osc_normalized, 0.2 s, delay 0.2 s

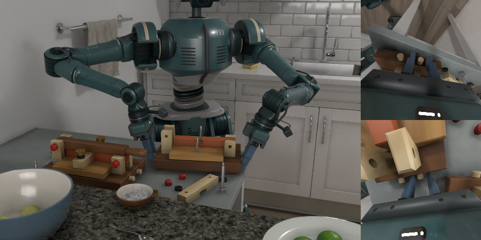R 354 -257 32, 9 24 -97, 91 -41 -2, 29. L 475 17 30, -16 -35 -92, 91 -41 0, 28. Base. Camera 1537 -494 543, -91 26 -31, 27 96 -1

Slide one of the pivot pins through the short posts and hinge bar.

[-0.007, -0.061, 0.244, -0.007, 0.031, -0.092, 0.47, 0.008, 0.020, 0.070, 0.000, 0.000, 0.000, 0.49, 0.000, 0.000, 0.000]
